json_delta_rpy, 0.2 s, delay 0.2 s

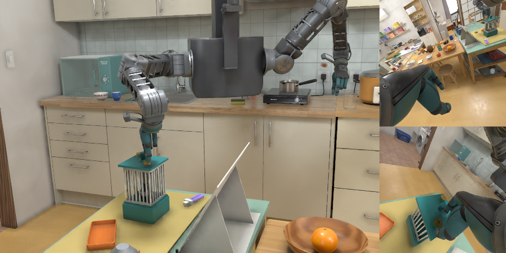R 556 -374 245, 0 0 -100, -99 -12 0, 19, tips 15 23 124, 15 70 125, 6 43 74, -10 40 66. L -17 546 332, -2 -17 -98, -99 17 0, 23, tips 15 -20 124, 15 -73 125, 7 -43 74, -10 -40 66. Base. Camera 1830 -353 644, -97 9 -23, 10 99 -3

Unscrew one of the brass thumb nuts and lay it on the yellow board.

{"right": {"position": {"x": 0.5, "y": -0.7, "z": 0.5}, "rotation": {"roll": 0.0, "pitch": -0.2, "yaw": -23.8}}}
